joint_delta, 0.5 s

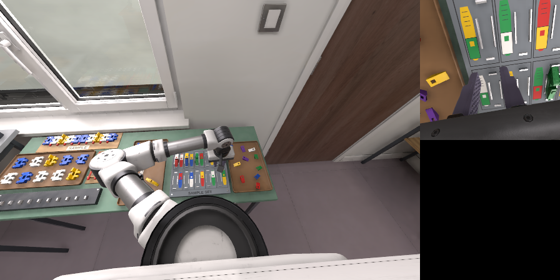R joints -55 76 106 129 114 87 99, 596 -72 65, 5 1 -100, -9 100 0, 29. Torso joints 636. Base. Camera 244 -5 720, 61 -4 -79, -6 -100 0

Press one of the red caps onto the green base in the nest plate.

R679438499531571578253500 B500500500
